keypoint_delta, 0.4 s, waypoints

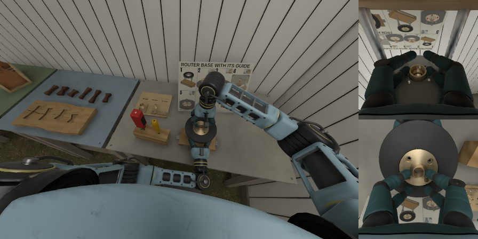R 104 482 295, 0 100 0, -100 0 8, 24, tips 19 -20 131, 19 20 130, -19 19 131, -19 -19 131. L 101 540 273, 4 -10 99, -100 -1 4, 11, tips 19 16 128, 19 -11 127, -19 -24 131, -19 24 131. Base. Head 10 57. Camera 651, 0 84 54, 100 0 0

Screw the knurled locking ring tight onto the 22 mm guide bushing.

R500501499496499501505500500t500502500i500498501m500495500r500505500 L472500505529499506581499476t500512503i500483504m500496501r500505501 E499500
